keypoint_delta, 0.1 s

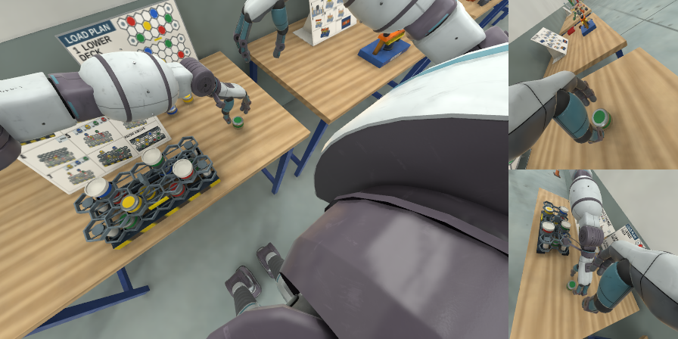R 22 325 540, 1 100 1, -100 1 -7, 67, tips 22 14 153, 34 101 155, 9 102 155. L -75 577 534, -1 100 -1, -70 -1 -72, 66, tips 21 -15 153, 33 -101 155, 9 -102 155. Base. Head -38 64. Camera 651, 0 90 43, 100 0 0

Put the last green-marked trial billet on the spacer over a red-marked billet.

R500500500504500500495500499t500500500i500500500m500500500 L499503499496501499503500505t500500500i500500500m500499500 B500500500
